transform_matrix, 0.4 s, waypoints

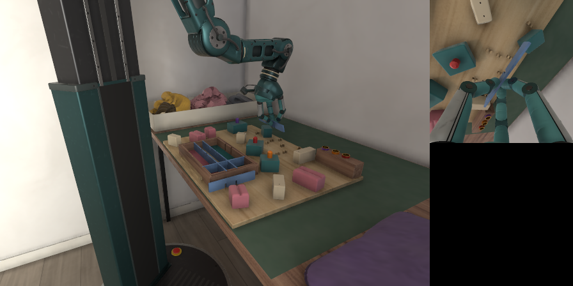R 279 371 118, 14 29 -95, 56 77 31, 0, tips 0 -11 152, 6 3 151, -5 3 151. Base. Camera 488 -470 374, -44 82 -37, 89 46 -2
matrix: -0.818 0.559 0.136 0.279 0.572 0.769 0.286 0.371 0.055 0.311 -0.949 0.118; gripper: 0.000; thumb: 0.000 -0.011 0.152; index: 0.006 0.003 0.151; middle: -0.005 0.003 0.151
base: 0.000 0.000 0.000

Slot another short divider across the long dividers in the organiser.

matrix: -0.196 0.976 0.091 0.199 0.951 0.167 0.261 0.285 0.240 0.138 -0.961 0.118; gripper: 0.021; thumb: 0.000 0.010 0.138; index: -0.020 -0.012 0.130; middle: 0.020 -0.011 0.130
